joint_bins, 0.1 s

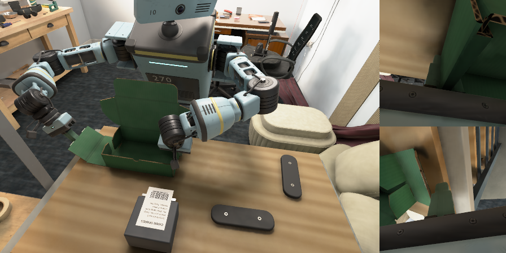R joints 105 63 -79 98 -68 73 -152, 508 -270 51, -2 54 -84, 4 -84 -54, 0. L joints 125 27 -105 91 116 -89 62, 458 117 41, -40 -1 -92, 3 -100 0, 10. Torso joints 378. Base. Camera 954 248 627, -74 -13 -66, -20 98 3

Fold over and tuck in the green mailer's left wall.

128 126 124 128 133 123 126 0 128 128 128 128 128 128 128 18 128 128 128 128
